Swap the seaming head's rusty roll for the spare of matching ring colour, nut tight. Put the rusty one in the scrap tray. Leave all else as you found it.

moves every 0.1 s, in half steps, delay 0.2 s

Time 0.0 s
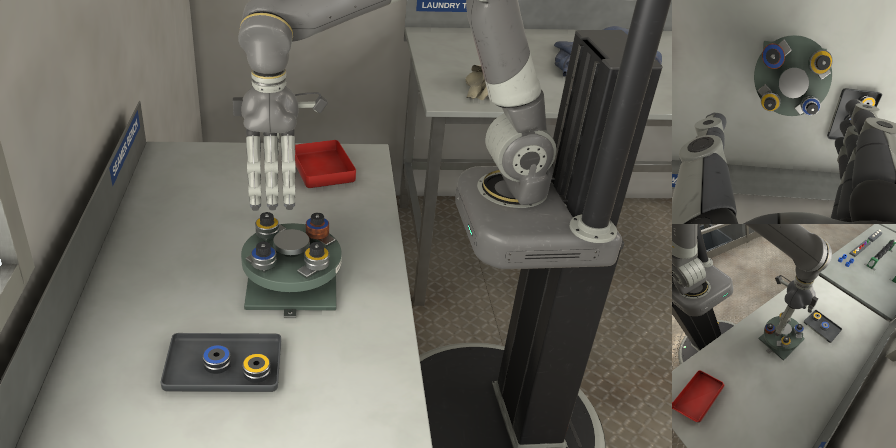C534 R474674546500600500507500400152t500408676i530590678m500590678r470590678e566585577

hold
R500496500
R500484500e500484500
R500468500e500468500
R500456500e500460500
R500450500e503460501
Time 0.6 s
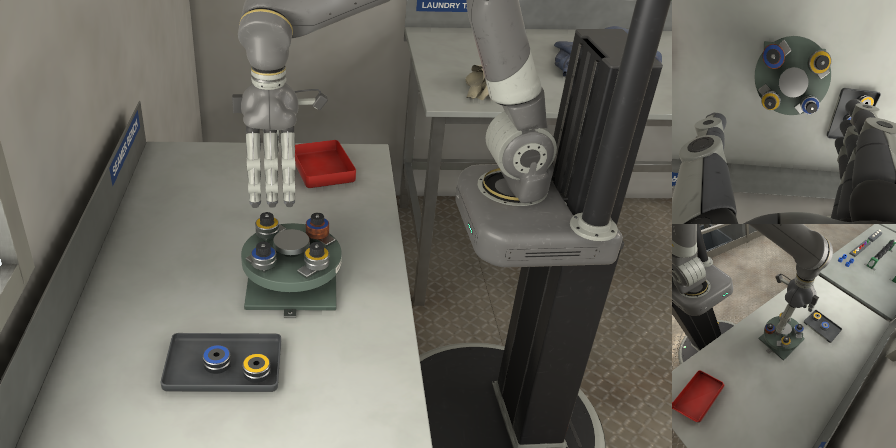C534 R474670546500600500507500400152t500408676i530590678m500590678r470590678e566582577

R500454500e503460501
R501460502e500460500
R501464502e500460500
R500460500e500460500
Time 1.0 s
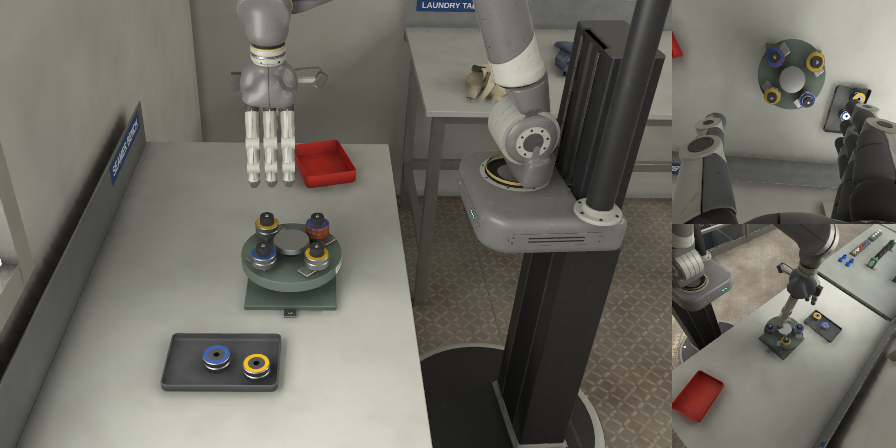C534 R474659546500600500507500400152t500408676i530590678m500590678r470590678e567573577

R500458500e500460500
R500462500e500460500
R500464500e500460500
R500464500e498460501
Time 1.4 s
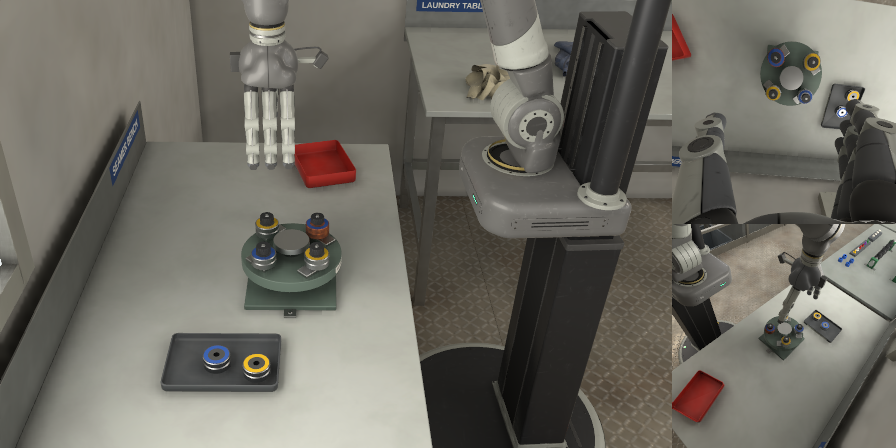C534 R474651546500600500507500400152t500408676i530590678m500590678r470590678e567564577

R500474500e497462499
R500488500
R500498500
hold
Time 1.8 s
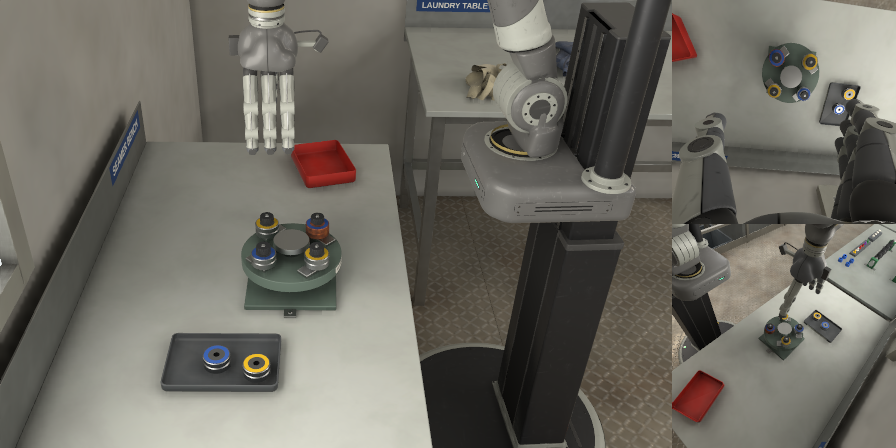C534 R474645546500600500506500400152t500408676i530590678m500590678r470590678e566557577

hold
hold
R503504501500514500500t500503500i500497500m500497500r500497500
R506510501500532500500t500511500i500489500m500489500r500489500
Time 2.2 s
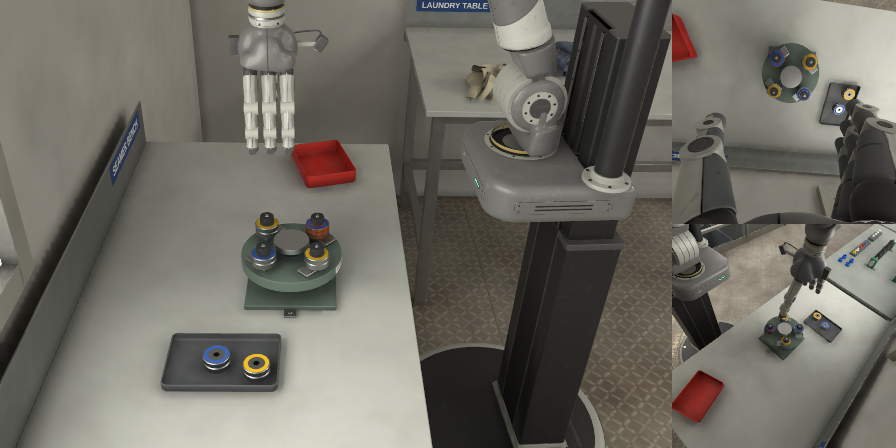C534 R474645546500600500507500400152t500408676i530590678m500590678r470590678e566557577

R511520502500556500500t500511500i500489500m500489500r500489500
R515528504500578500500t500510499i500489499m500489499r500489499
R518532505500590500500t500508499i500490499m500490499r500490499
R519532507500592500500t500507500i500489500m500489500r500489500
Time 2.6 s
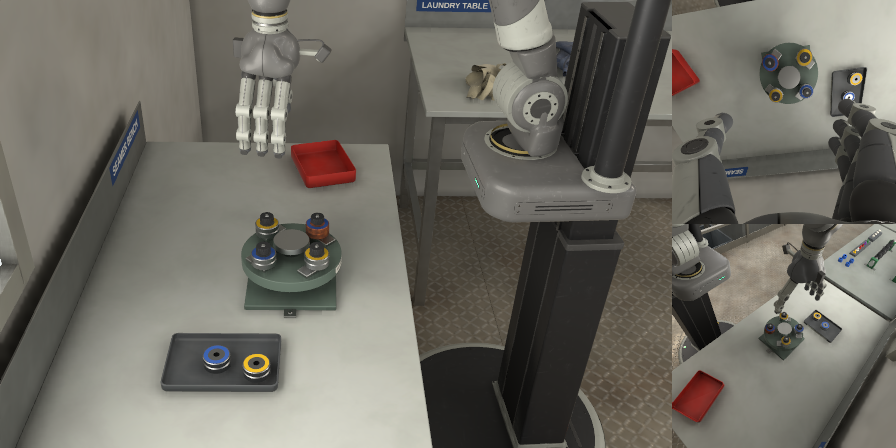C534 R476649547500600500466500406135t500419676i530578678m500578678r470578678e568557576

R519532507500592500500t500506500i500488500m500488500r500488500
R518532505500594500500t500507500i500488500m500488500r500488500
R517530503498594501500t500508499i500488500m500488500r500488500
R516530506498592501500t500508499i500488500m500488500r500488500
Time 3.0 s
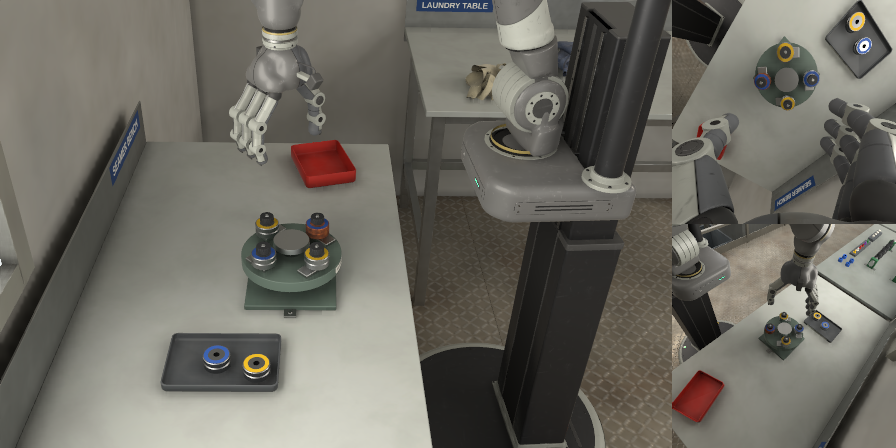C534 R481657548500600500412500452113t500427676i530563678m500563678r470563678e570556575

R519532507500592500500t500509499i500488500m500488500r500488500
R518534505500594500500t500510500i500488500m500488500r500488500
R518532505500594500500t500511500i500488500m500488500r500488500
R518532505500592500500t500511500i500488500m500488500r500488500
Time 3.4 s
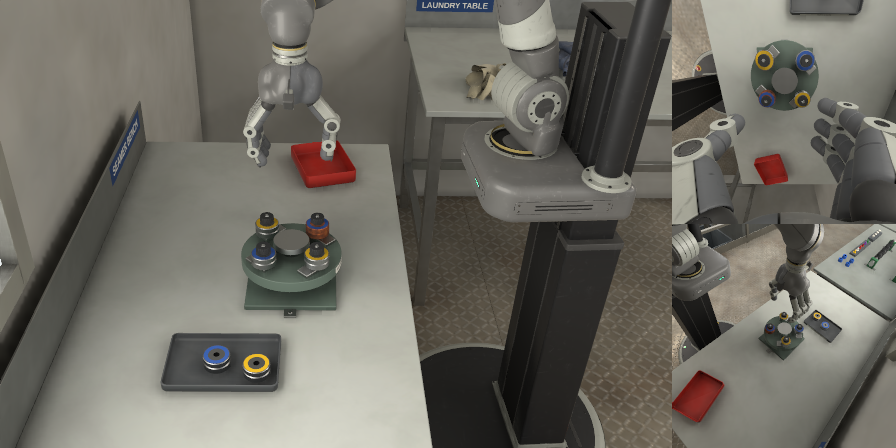C534 R484664549500600500402500522089t500437676i530549678m500549678r470549678e572555574

R518532505500592500500t500511500i500495500m500495500r500495500
R518532505500594500500t500511500i500495500m500495500r500495500
R518532505500594500500t500512500i500496500m500496500r500496500
R519532507500592500500t500512500
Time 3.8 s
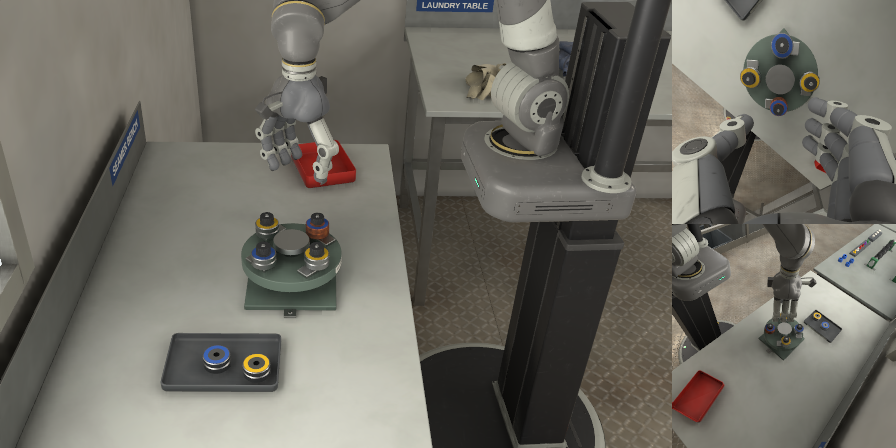C534 R488671550500600500441500581067t500449676i530539678m500539678r470539678e572555573

R518532505500592500500t500502500i500498500m500498500r500498500
R516532506500594500500t500514497i500491498m500491498r500491498
R518532505500594500500t500502500i500499500m500499500r500499500
R518532505500592500500t500514498i500493499m500493499r500493499
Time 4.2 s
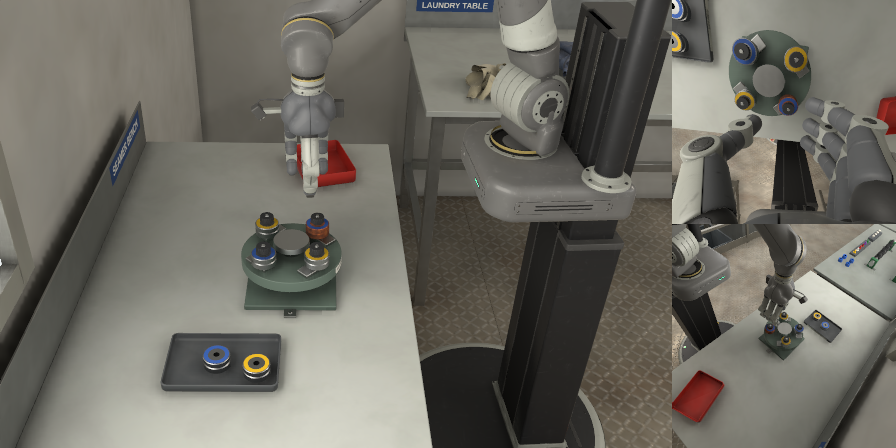C534 R492679552500600500510500600053t500458675i530535678m500535678r470535678e572556572

R516530506500590500500t500500501i500504501m500504501r500504501
R515526504500580500500
R511518502501556502500
R507510503501532502500i500502500m500502500r500502500
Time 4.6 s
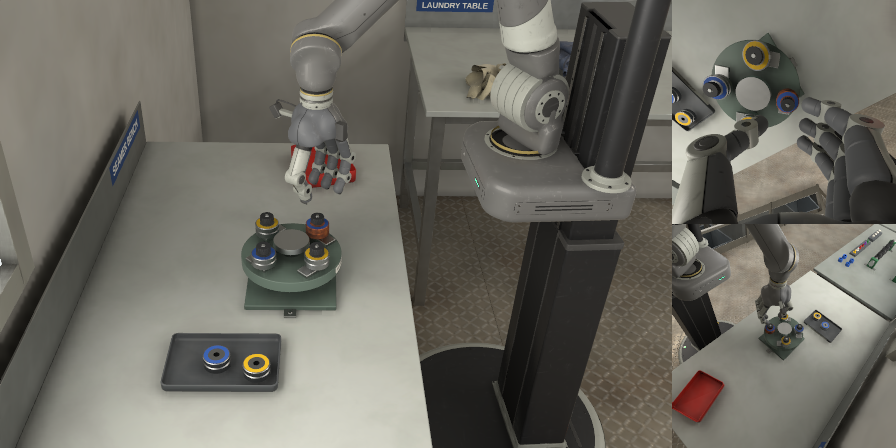C534 R496686553500600500570500572046t500465675i530534678m500534678r470534678e572556570

R503504501500512500500
hold
hold
hold
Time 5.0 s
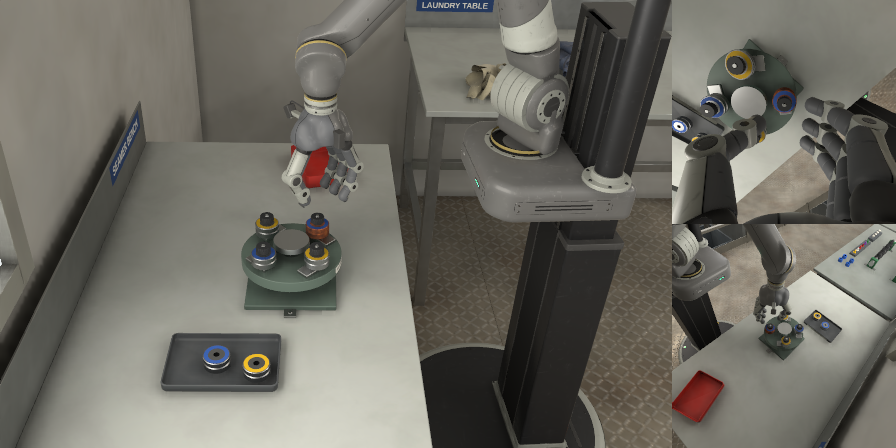C534 R497687553500600500579500561049t500463676i530536678m500536678r470536678e572556570

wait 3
R498504501500512500500t500502500i500499500m500499500r500499500
R497512502500526500500t500508498i500496499m500496499r500496499
R495526503500546500500t500503500i500498500m500498500r500498500
R495534503501560497500t500510498i500494499m500494499r500494499
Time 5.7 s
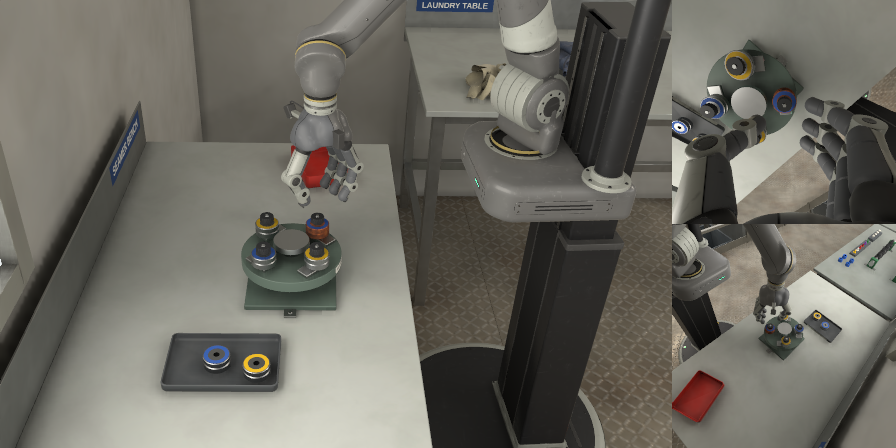C534 R496688553500600500583500556048t500464676i530535678m500535678r470535678e571556569

R498528504501554497500t500497501i500500501m500500501r500500501
R497518502500538500500
R499514503500530500500
R499514503501530497500i500501500m500501500r500501500
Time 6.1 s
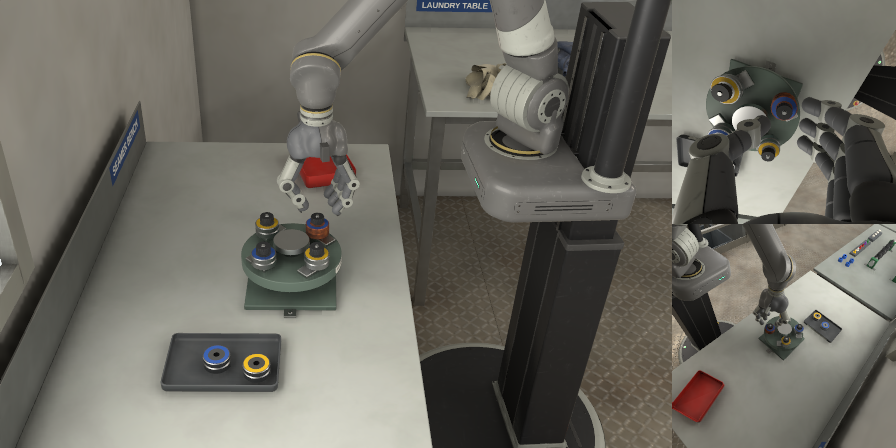C534 R495694554501600500598499520040t500469675i530532678m500532678r470532678e567558565

R498516501501530497500e489508476
R497516499501532497500e495512453
R500516500499536496500e497520435
R499516498499540496500e499524426
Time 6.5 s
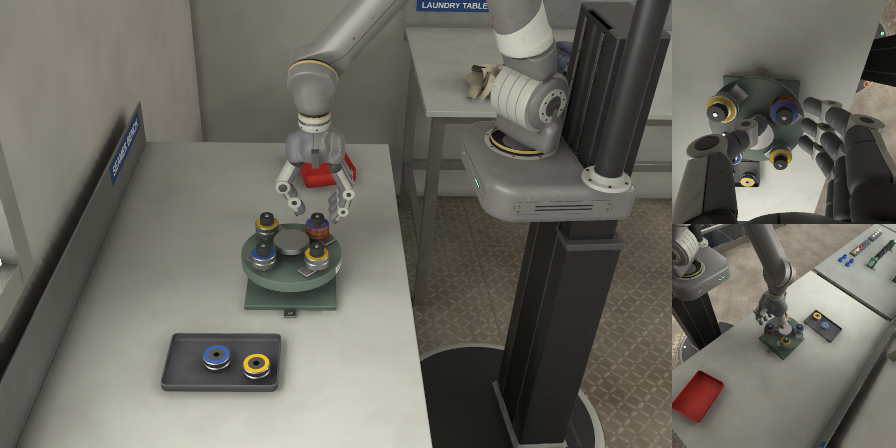C534 R495697554503600500600497496045t500465676i530533678m500533678r470533678e564560559

R497516499498538497500e497526427
R498512501499532498500e497524442
R500508500499522498500e500518460
R500504500500510500500e500510481
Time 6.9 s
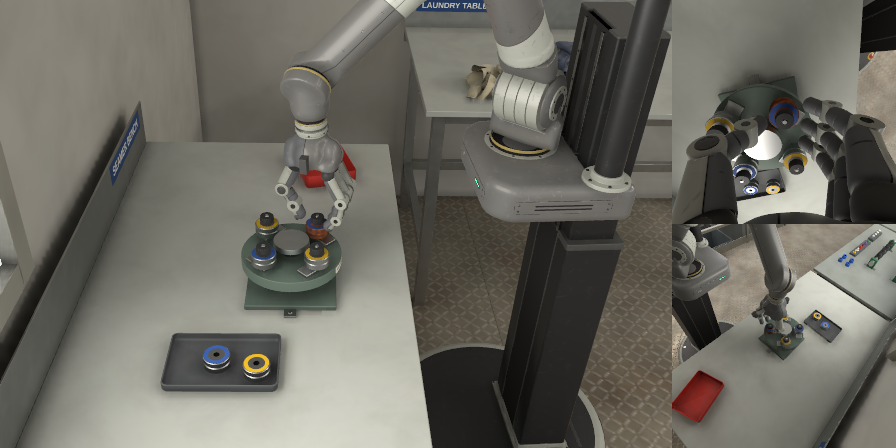C534 R495701554506600497594494468045t500465676i530533678m500533678r470533678e564566544

Rt500505500i500494500m500494500r500494500
Rt500512500i500488500m500488500r500488500
Ri500488500m500488500r500488500
Rt500512500i500487500m500487500r500488500
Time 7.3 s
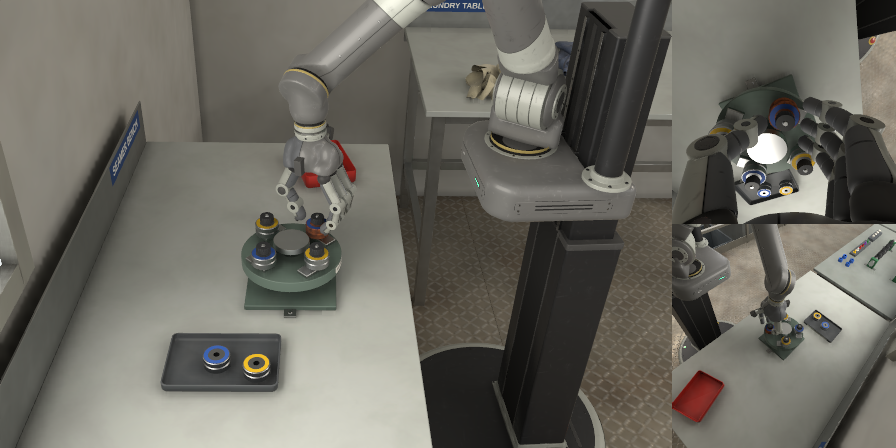C534 R495702554506600497592494461040t500467676i530531678m500531678r470531678e564567542

Rt500511500i500493500m500500499r500493500
Rt500504498i500499499m500496498r500499499
Rt500517491i500494496m500488495r500493496
Rt500529483i500487493m500479492r500487493
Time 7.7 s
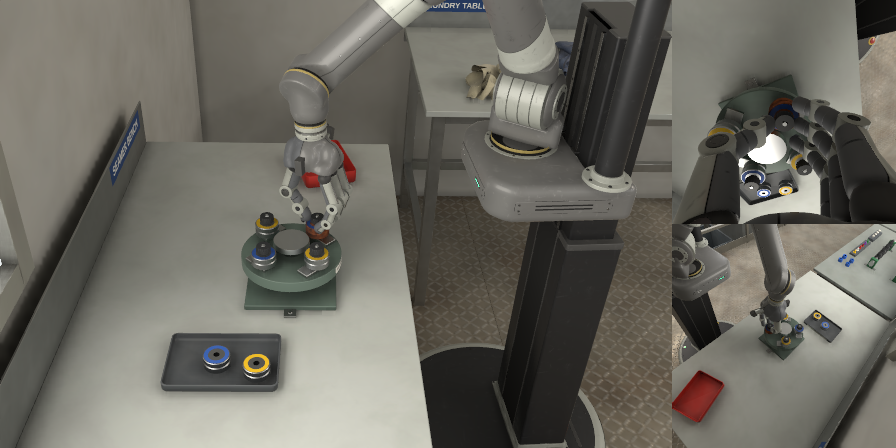C534 R495701554506600497592494461023t500478677i530518678m500524679r470518678e564567542

Rt500532482i500485493m500477491r500485493
Rt500532483i500488495m500473490r500488495
Rt500530484i500494498r500494498
Rt500529485i500497500m500470490r500497500
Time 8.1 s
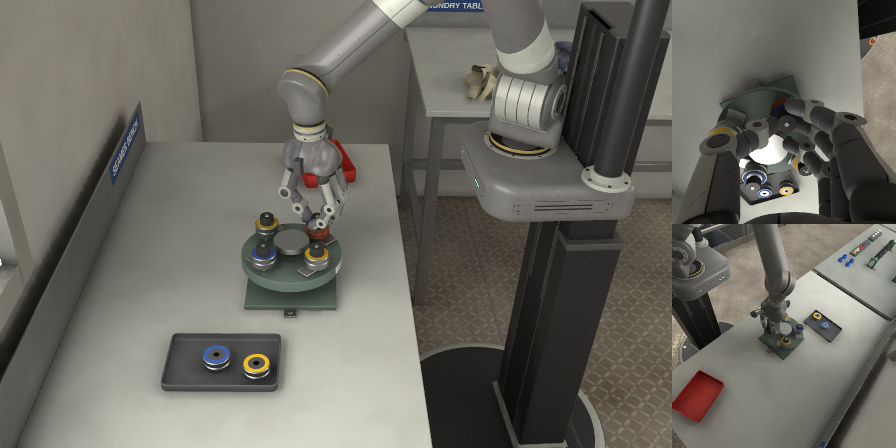C534 R494702554506600497592494461020t500482673i530505671m500526678r470505671e563567542

Rm500469489
R509498499500496500500t500529485i500498501r500498501
R509498499500482500500i500498500m500468488r500498500e504502495
R509498499502466499500e504500499
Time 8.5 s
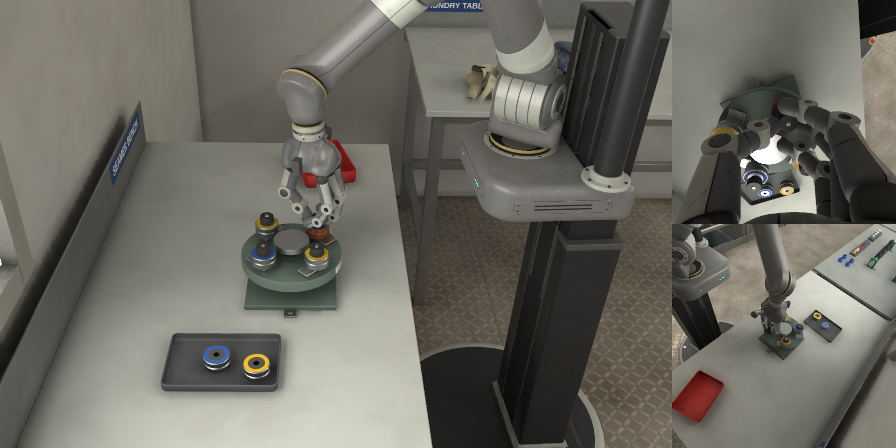C534 R494702554506600497592493461020t500483673i530501671m500526679r470501671e563567542

R509498496502448499500t500530484i500498499m500467488r500498499e502494513
R509498496500430500500e502490521
R509498496500414500500
R512498497500402500500
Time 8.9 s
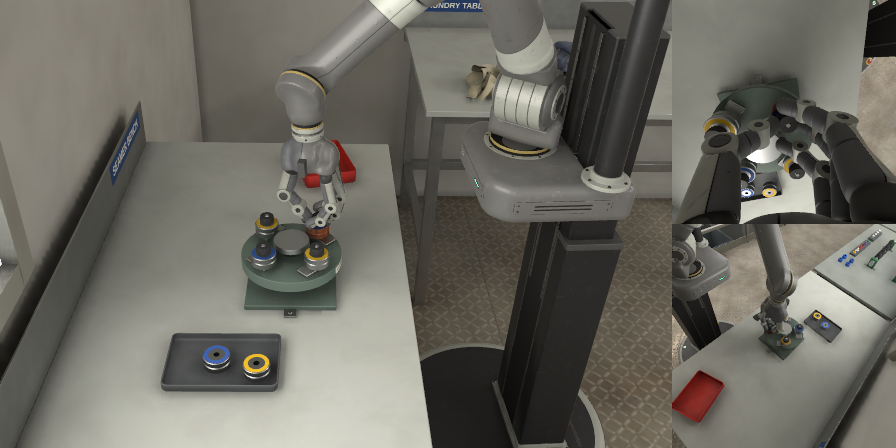C534 R494702554507600499599493491020t500483674i530499671m500526679r470499671e563567544

R512498499500394500500
R513498501500388500500
R511498502500386500500
R511498505500386500500
